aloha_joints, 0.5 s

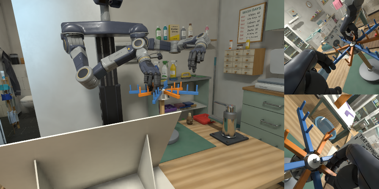R joints -16 56 -51 79 6 -98 51, 512 108 244, 7 -12 -99, 99 13 5, 7, tips 15 36 124, 24 58 125, 7 58 125, -10 42 56, -22 41 51. L joints 94 84 -86 88 135 -65 -67, 444 376 322, 22 -27 -94, -60 72 -35, 40, tips 15 -19 125, 24 -74 125, 6 -74 125, -10 -40 66, -21 -39 59. Torso joints 710. Base. Camera 1178 -178 402, -92 32 -23, 34 94 -5
[1.640, 1.464, -1.493, 1.533, 2.350, -1.138, -1.166, 0.41, 0.015, -0.019, 0.125, 0.024, -0.074, 0.125, 0.006, -0.074, 0.125, -0.010, -0.040, 0.066, -0.021, -0.039, 0.059, -0.273, 0.980, -0.892, 1.382, 0.101, -1.714, 0.894, 0.07, 0.015, 0.036, 0.124, 0.024, 0.058, 0.125, 0.007, 0.058, 0.125, -0.010, 0.042, 0.056, -0.022, 0.041, 0.051, 0.710, 0.000, 0.000, 0.000]

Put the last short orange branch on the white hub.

[1.640, 1.463, -1.494, 1.533, 2.349, -1.138, -1.167, 0.41, 0.015, -0.019, 0.125, 0.024, -0.074, 0.125, 0.006, -0.074, 0.126, -0.010, -0.040, 0.066, -0.021, -0.039, 0.059, -0.147, 0.972, -0.903, 1.409, 0.292, -1.478, 0.541, 0.00, 0.017, 0.055, 0.117, 0.022, 0.048, 0.121, 0.005, 0.048, 0.120, -0.011, 0.042, 0.056, -0.022, 0.042, 0.051, 0.711, 0.000, 0.000, 0.000]
